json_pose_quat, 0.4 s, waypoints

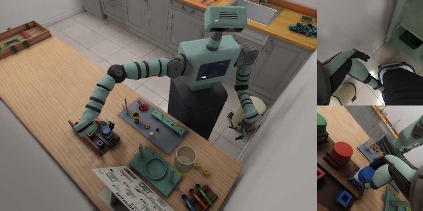R 207 -652 975, -1 0 -100, -58 81 0, 37, tips 12 15 104, 18 65 105, 3 64 105. L 308 153 755, -48 -43 -77, -69 -35 63, 81, tips 13 10 103, 18 -89 104, 3 -90 105. Base. Camera 813 -553 1896, -60 19 -78, 28 96 2
{"right": {"position": [0.207, -0.652, 0.975], "rotation": [0.003, 0.306, -0.952, -0.001], "gripper": 0.037, "thumb": [0.012, 0.015, 0.104], "index": [0.018, 0.065, 0.105], "middle": [0.003, 0.064, 0.105]}, "left": {"position": [0.308, 0.153, 0.755], "rotation": [0.325, 0.815, -0.468, -0.105], "gripper": 0.081, "thumb": [0.013, 0.010, 0.103], "index": [0.018, -0.089, 0.104], "middle": [0.003, -0.090, 0.105]}, "base": [0.000, 0.000, 0.000]}

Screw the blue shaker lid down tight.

{"right": {"position": [0.206, -0.651, 0.975], "rotation": [0.002, -0.104, -0.995, 0.000], "gripper": 0.022, "thumb": [0.015, 0.033, 0.100], "index": [0.017, 0.051, 0.102], "middle": [0.003, 0.058, 0.104]}, "left": {"rotation": [0.326, 0.815, -0.468, -0.105], "middle": [0.003, -0.089, 0.105]}}
